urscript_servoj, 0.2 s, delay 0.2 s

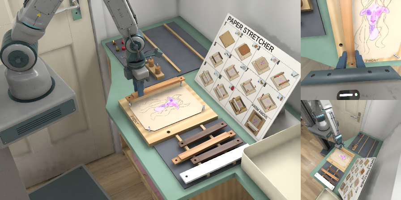R joints 26 34 0 130 -1 17 -16, 399 -162 75, -1 0 -100, -15 -99 0, 23. Torso joints 577. Base. Camera -226 -1227 1065, 41 65 -64, 81 -58 -7
servoj([0.4507, 0.5860, 0.0073, 2.2688, -0.0240, 0.2923, -0.2740])
rq_move(202)
set_torso([0.577])
set_base([0.000, 0.000, 0.0000])

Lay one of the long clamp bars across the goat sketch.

servoj([0.4492, 0.6355, 0.0058, 2.2625, -0.0247, 0.2485, -0.2731])
rq_move(255)
set_base([0.000, 0.000, 0.0004])
